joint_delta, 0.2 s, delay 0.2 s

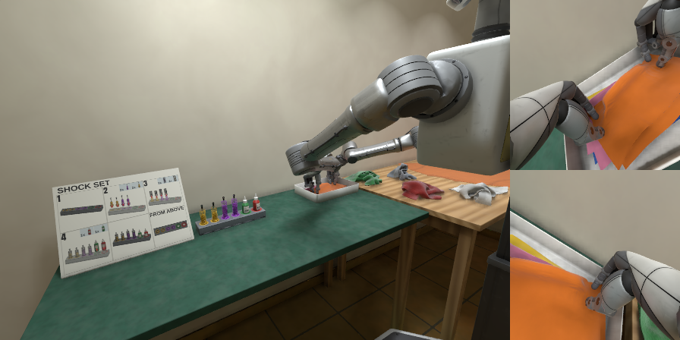R joints 49 37 -65 73 40 -50 57, 763 -211 30, -9 9 -99, 100 1 -9, 8, tips 16 33 134, 17 68 136, 7 47 80, -11 43 71. L joints 56 19 -74 75 30 -64 80, 701 -24 32, -12 -9 -99, -99 -1 12, 8, tips 16 -33 135, 17 -68 136, 7 -47 80, -11 -43 71. Torso joints 793. Base. Camera -243 777 482, 88 -41 -25, -44 -90 -6

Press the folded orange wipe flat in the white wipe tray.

R509495498486530491482501t500500500i500499500m500500499r500501500 L499500500499499502499499t500500500i499500500m500500500r500500499 B500500500
